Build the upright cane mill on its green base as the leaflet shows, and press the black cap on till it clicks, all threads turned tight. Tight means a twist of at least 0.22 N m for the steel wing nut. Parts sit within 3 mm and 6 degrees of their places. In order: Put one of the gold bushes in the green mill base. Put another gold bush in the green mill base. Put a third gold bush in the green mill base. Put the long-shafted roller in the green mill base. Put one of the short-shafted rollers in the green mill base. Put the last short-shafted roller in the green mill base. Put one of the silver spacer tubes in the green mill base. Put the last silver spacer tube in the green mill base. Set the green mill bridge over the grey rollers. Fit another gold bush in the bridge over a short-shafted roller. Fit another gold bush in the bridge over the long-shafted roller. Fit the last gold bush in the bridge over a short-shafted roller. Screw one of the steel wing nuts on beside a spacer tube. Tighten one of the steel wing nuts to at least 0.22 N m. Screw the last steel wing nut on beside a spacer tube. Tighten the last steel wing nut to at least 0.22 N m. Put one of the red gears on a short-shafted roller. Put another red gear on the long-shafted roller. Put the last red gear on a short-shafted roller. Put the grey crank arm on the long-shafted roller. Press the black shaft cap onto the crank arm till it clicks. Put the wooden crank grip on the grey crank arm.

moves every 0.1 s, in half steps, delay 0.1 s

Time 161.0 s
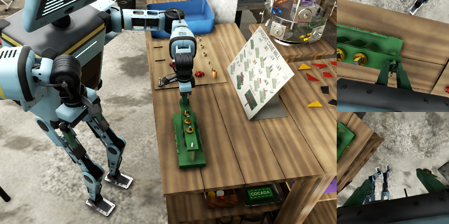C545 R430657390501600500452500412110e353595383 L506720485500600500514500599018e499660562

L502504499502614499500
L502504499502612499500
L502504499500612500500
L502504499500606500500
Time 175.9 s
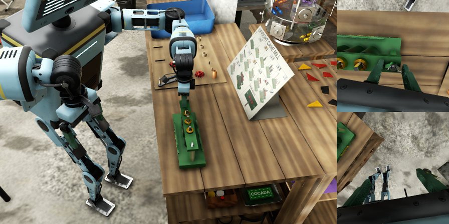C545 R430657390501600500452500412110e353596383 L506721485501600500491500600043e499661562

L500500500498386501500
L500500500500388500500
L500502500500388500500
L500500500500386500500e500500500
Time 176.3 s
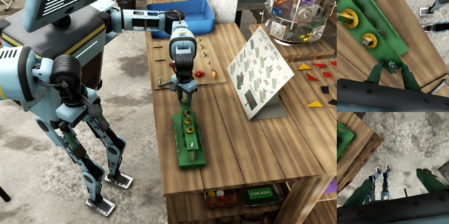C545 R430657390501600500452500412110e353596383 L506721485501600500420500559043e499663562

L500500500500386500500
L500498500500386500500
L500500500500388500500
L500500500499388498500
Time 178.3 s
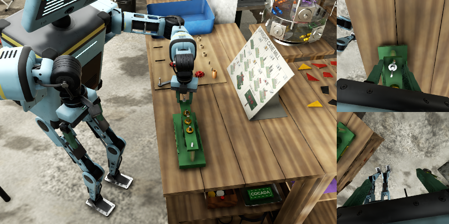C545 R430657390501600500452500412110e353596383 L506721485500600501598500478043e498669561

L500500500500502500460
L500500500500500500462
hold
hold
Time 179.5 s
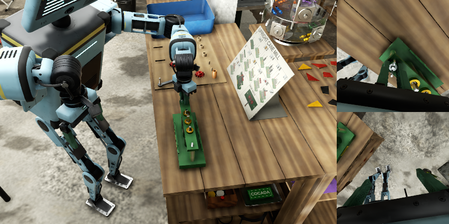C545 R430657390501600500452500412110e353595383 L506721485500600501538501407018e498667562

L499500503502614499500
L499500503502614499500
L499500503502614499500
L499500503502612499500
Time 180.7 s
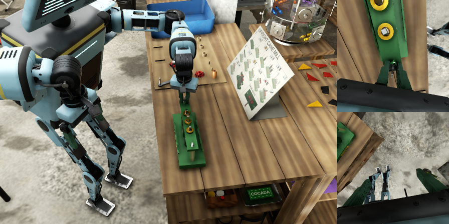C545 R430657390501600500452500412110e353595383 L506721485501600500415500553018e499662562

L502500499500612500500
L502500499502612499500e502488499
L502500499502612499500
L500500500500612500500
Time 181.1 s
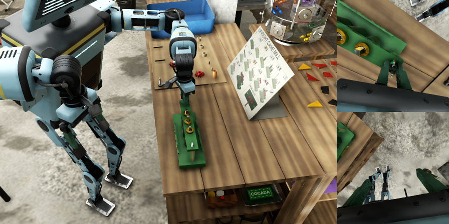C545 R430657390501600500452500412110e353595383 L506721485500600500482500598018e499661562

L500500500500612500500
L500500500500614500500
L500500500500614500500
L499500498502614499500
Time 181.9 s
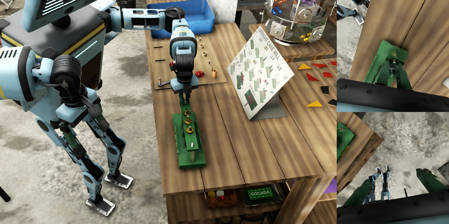C545 R430657390501600500452500412110e353595383 L506721485500600501598500521018e499659562

L500500500500504500500
hold
L500500500500492500526
L500500500500454500500
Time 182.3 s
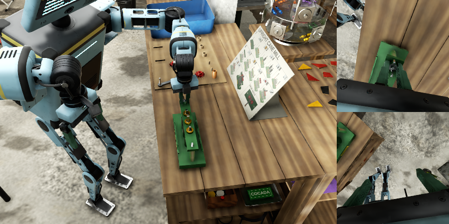C545 R430657390501600500452500412110e353595383 L506721485500600501598500522018e499659562

L500500500500412500500
L500500500500390500500
L501500502500386500500e501500502
L501500502500388500500
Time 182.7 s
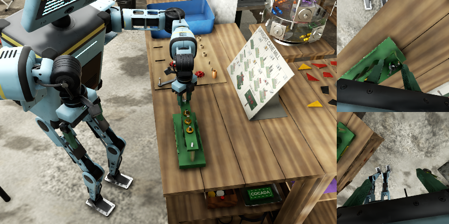C545 R430657390501600500452500412110e353595383 L506721485500600501559500581044e499660562

L501500502497388499500
L501500502497386499500
L501500502500386500500
L501500502501386502500
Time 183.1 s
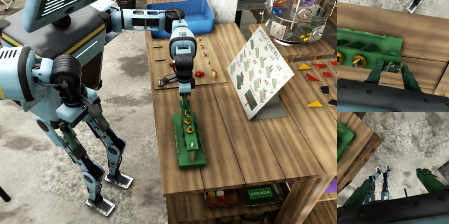C545 R430657390501600500452500412110e353596383 L506721486501600500479500598044e499661562

L500500500498386501500e500500500
L501502502500386500500
L498500501500386500500
L498500501500388500500
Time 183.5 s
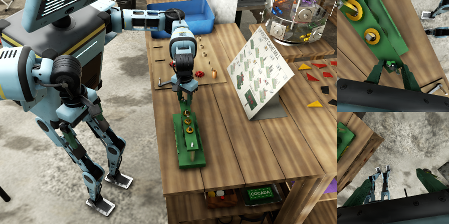C545 R430657390501600500452500412110e353596383 L506721486501600501413500550044e499662562

L498500501500386500500
L500500500499386498500
L500500500499386498500
L498500501498388501500e500502500
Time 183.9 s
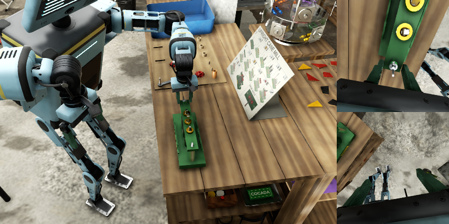C545 R430657390501600500452500412110e353596383 L506721486501600501405501468044e498664562

L498500501498388501500
L500500500500388500500
L499500498500386500500
L499500498500386500500
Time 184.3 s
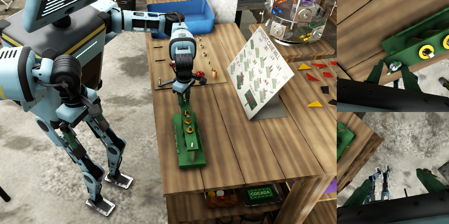C545 R430657390501600500452500412110e353596383 L506721486500600501459501409044e498665562

L499500498500386500500
L500500500500386500500e499504498
L500500500500388500500
L502500499500388500500
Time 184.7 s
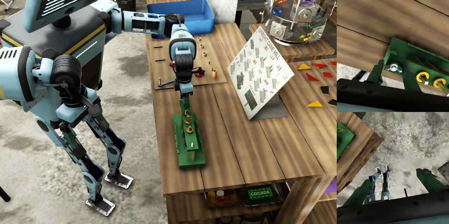C545 R430657390501600500452500412110e353596383 L506721486500600501541501409044e498667562

L500502500500388500500
L499500498500388500500
L499500498500394500500
L502500499500432500500
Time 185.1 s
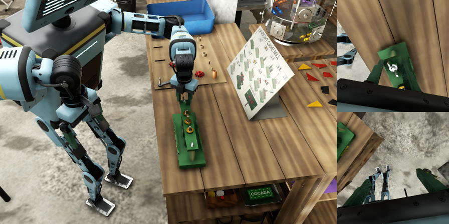C545 R430657390501600500452500412110e353596383 L506721485500600501595501467044e498669562

hold
L500500500
hold
L500500500500500500460
L500500500500500500460
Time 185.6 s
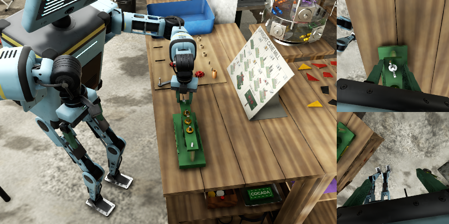C545 R430657390501600500452500412110e353596383 L506721485500600501598501478044e497670562

L500500500500500500462
hold
hold
hold
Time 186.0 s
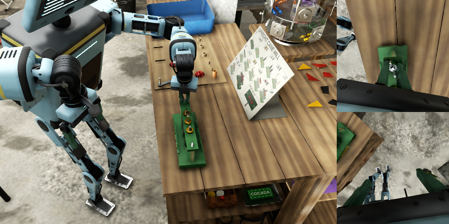C545 R430657390501600500452500412110e353596383 L506721485500600501598501478017e497670562

L500500500500508500500e501492502
L500500500500544500500e501488502
L500500500500584500500
L498500501500604500500
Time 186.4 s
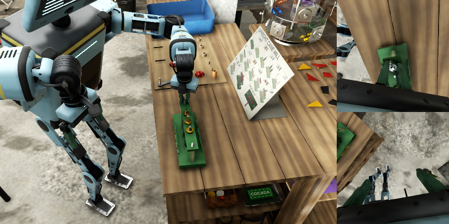C545 R430657390501600500452500412110e353595383 L506721485500600501586501449017e498668562

L498500501500608500500
L498500501500608500500
L498500501500608500500
L498500501500608500500
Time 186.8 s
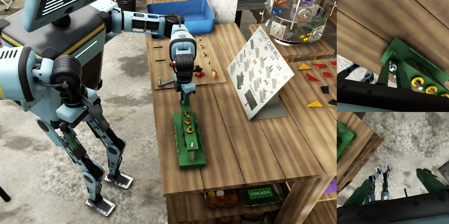C545 R430657390501600500452500412110e353595383 L506721485500600501524501403017e498667562

L498500501502608499500
L498500501502608499500e504486498
L498500501502608499500
L498500501500608500500
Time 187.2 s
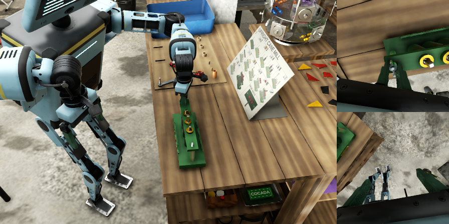C545 R430657390501600500452500412110e353596383 L506721485501600501447501415017e498665562

L498500501502608499500
L500500500502608499500
L500500500503608501500
L500500500500608500500
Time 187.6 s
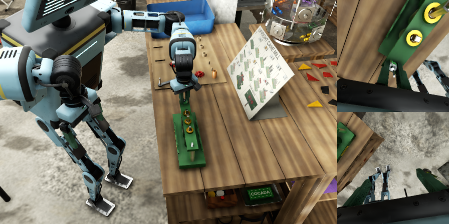C545 R430657390501600500452500412110e353596383 L506721485501600501402501479017e498664562

L500500500500608500500e501488502
L500500500500608500500
L500500500502608499500
L500500500502608499500
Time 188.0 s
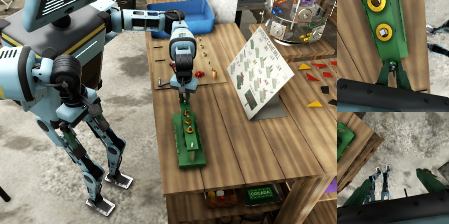C545 R430657390501600500452500412110e353595383 L506721485501600500416500555017e499662562

L500500500500608500500
L500500500500608500500
L500500500500608500500
L500500500500606500500e502490499
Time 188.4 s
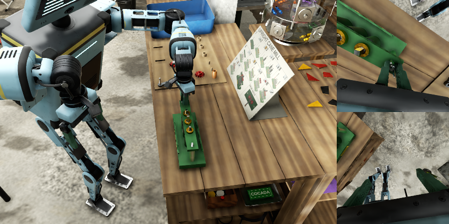C545 R430657390501600500452500412110e353595383 L506722485500600500481500598017e499661562

L500500500500600500500
L500500500500566500500
hold
hold
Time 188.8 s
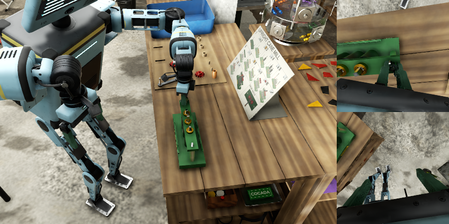C545 R430657390501600500452500412110e353596383 L506722485500600500527500596017e499660562

L500500500500504500500
hold
L500500500500504500516
hold
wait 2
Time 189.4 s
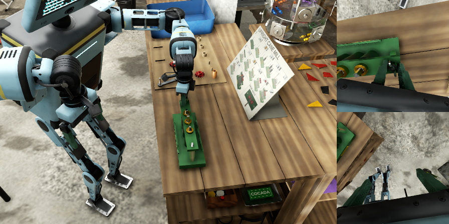C545 R430657390501600500452500412110e353596383 L506722485500600500529500596033e499660562

L500496500
L498472501
L500446504500498500500
L502440519500486500500
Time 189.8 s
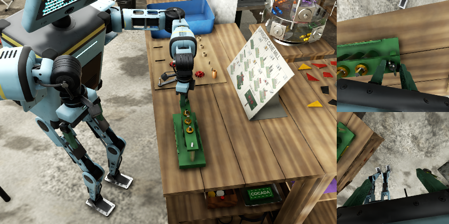C545 R430657390501600500452500412110e353596383 L506718485500600500529500596033e499658563

L503454534500474500500
L501476546500466500500
L504494551500462500500
L504504551500462500500
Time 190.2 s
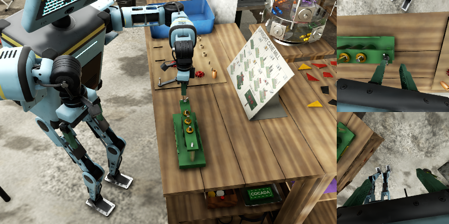C545 R430657390501600500452500412110e353596383 L506710493500600500509500600033e498655572

L504506551500462500500
L504510551500462500500
L504512551500462500500
L504512551500462500500e483498545
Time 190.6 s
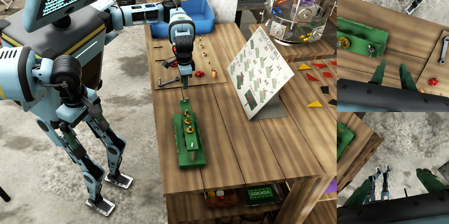C545 R430657390501600500452501412110e353596383 L507711504501600500481500598033e495656582

L504512551500462500500e482496546
L504512551500462500500
L502516552501460502500
L502514552501460502500
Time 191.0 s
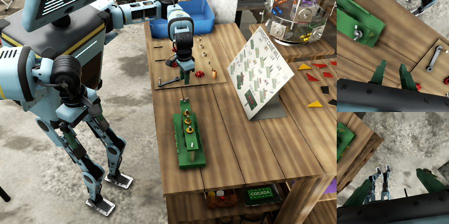C545 R430657390501600500452500412110e353595383 L508714515501600500453500589033e491656592

L504512551500462500500
L504512551500462500500
L504514551500462500500
L504514551500462500500
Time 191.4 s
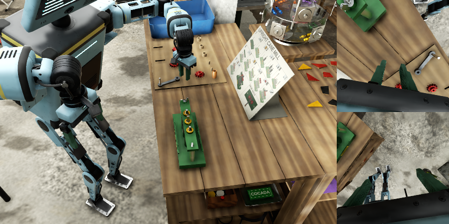C545 R430657390501600500452500412110e353595383 L509717526500600500430500571033e485657601

L504512551500462500500
L502512552500462500500
L502512552500462500500
L504512551500462500500
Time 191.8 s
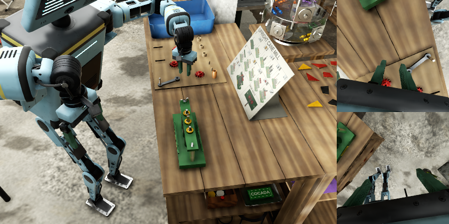C545 R430657390501600500452500412110e353595383 L509719537501600500413500549033e479657609

L504514551500462500500
L504514551500462500500
L504512551500462500500
L504512551500462500500
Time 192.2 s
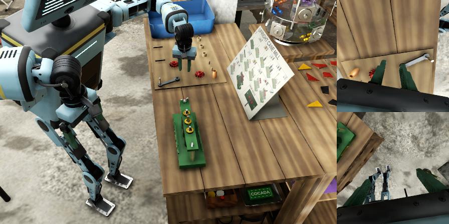C545 R430657390501600500452500412110e353595383 L510722548501600500402500522033e472656616

L504514551500462500500
L504514551500462500500
L502512552500462500500
L502512552500462500500
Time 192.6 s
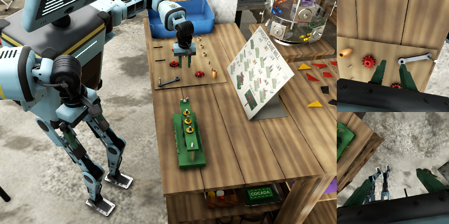C545 R430657390501600500452500412110e353595383 L511725559500600500400500493033e466655622

L504512551500462500500
L504514551500462500500
L504514551500462500500
L504514551500462500500
